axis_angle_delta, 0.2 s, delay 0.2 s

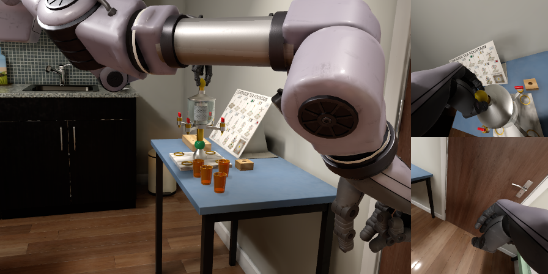R 467 -707 237, 3 26 -96, 100 2 4, 19, tips 14 30 125, 22 64 125, 5 63 125, -11 40 66, -27 38 60. L 631 401 328, 0 0 -100, -88 -48 0, 22, tips 15 -27 124, 22 -64 126, 5 -64 125, -11 -40 60, -27 -38 55. Base. Camera 160 -1033 440, 32 92 -21, 95 -32 3

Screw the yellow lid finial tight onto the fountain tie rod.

right position: 0.0 0.0 0.0; rotation: -0.98 -0.06 -0.16 0.1
left position: 0.0 -0.1 0.0; rotation: -0.01 0.00 -1.00 52.3; gripper: 0.7; thumb: 0.4 -3.1 -1.2; index: -0.2 1.9 -0.7; middle: 0.0 1.5 -0.6; ring: 0.0 -0.1 -0.4; little: 0.0 -0.1 -0.3
base: 0.0 0.0 0.0
